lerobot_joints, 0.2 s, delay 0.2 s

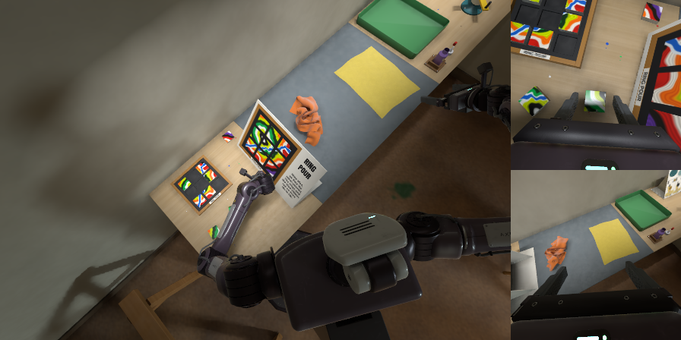R joints 46 112 -39 102 -51 19 -86, 485 -546 442, 68 6 -73, 11 -99 2, 110. L joints 12 27 -40 102 -42 -87 -59, 453 156 57, 35 28 -89, 62 -78 0, 64. Torso joints 880. Base. Camera 107 155 1251, 32 -3 -95, -24 -97 -5
{"right_j1.pos": 46.1, "right_j2.pos": 112.5, "right_j3.pos": -38.9, "right_j4.pos": 102.0, "right_j5.pos": -50.6, "right_j6.pos": 18.7, "right_j7.pos": -86.4, "right_grip.pos": 100, "left_j1.pos": 11.7, "left_j2.pos": 26.8, "left_j3.pos": -39.6, "left_j4.pos": 101.9, "left_j5.pos": -42.2, "left_j6.pos": -87.2, "left_j7.pos": -58.7, "left_grip.pos": 58, "t1.pos": 879.9, "forward.pos": 0.0, "left.pos": 0.0, "turn_left.pos": 0.0}

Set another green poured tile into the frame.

{"right_j1.pos": 46.0, "right_j2.pos": 112.4, "right_j3.pos": -38.9, "right_j4.pos": 102.1, "right_j5.pos": -50.7, "right_j6.pos": 18.6, "right_j7.pos": -86.3, "right_grip.pos": 100, "left_j1.pos": 14.8, "left_j2.pos": 29.0, "left_j3.pos": -45.7, "left_j4.pos": 98.7, "left_j5.pos": -39.6, "left_j6.pos": -83.5, "left_j7.pos": -56.2, "left_grip.pos": 58, "t1.pos": 879.9, "forward.pos": 0.0, "left.pos": 0.0, "turn_left.pos": 0.0}
